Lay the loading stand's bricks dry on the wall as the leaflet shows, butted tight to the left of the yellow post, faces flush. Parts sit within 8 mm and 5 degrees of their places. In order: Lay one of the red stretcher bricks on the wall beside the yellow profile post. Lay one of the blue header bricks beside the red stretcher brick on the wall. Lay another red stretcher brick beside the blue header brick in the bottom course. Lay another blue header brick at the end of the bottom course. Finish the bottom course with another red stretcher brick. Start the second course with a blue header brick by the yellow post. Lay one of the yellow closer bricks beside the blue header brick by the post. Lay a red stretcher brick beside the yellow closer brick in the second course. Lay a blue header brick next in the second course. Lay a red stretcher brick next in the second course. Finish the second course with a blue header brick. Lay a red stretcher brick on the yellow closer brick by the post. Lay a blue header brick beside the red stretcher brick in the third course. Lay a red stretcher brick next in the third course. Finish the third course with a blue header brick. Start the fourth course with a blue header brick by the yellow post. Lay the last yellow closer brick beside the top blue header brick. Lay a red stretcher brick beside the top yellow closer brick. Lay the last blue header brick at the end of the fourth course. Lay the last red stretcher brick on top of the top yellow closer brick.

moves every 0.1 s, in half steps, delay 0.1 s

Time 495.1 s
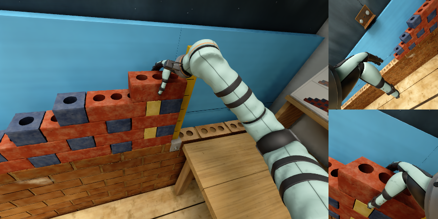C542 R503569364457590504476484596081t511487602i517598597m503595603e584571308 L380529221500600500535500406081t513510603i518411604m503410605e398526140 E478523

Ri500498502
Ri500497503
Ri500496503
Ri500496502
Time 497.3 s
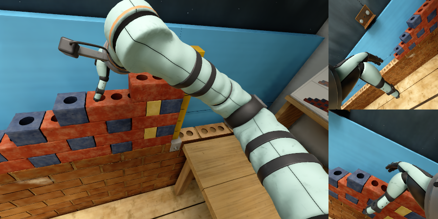C542 R466551329458590505476484596081t513479597i518600598m503601599e555552315 L380529221500600500535500407081t513510603i518411604m503410605e399526140 E478523

R491490488
hold
R502496498500500502500
hold
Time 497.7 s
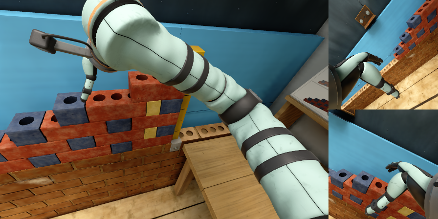C542 R463549326457590504476484596081t513479597i518600598m503601599e551550315 L380529221500600500535500407081t513510603i518411604m503410605e399526140 E478523

hold
hold
hold
R504498502
hold
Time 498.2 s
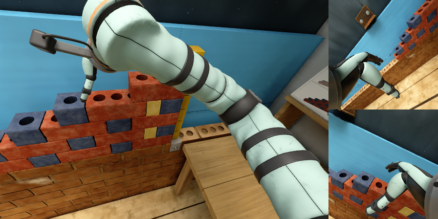C542 R462549326457590504476484596081t513479597i518600598m503601599e551550315 L380529221500600500535500407081t513510603i518411604m503410605e399526140 E478523

hold
hold
hold
hold
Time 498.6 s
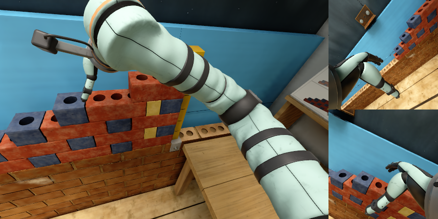C542 R463549327457590504476484596081t513479597i518600598m503601599e551550315 L380529221500600500535500407081t513510603i518411604m503410605e399526140 E478523

hold
hold
hold
hold
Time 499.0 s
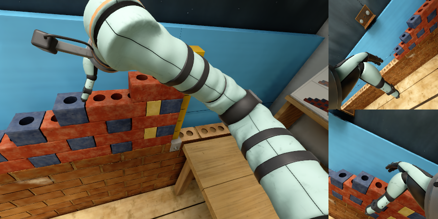C542 R463549326457590504476484596081t513479597i518600598m503601599e551550315 L380529221500600500535500407081t513510603i518411604m503410605e399526140 E478523

done
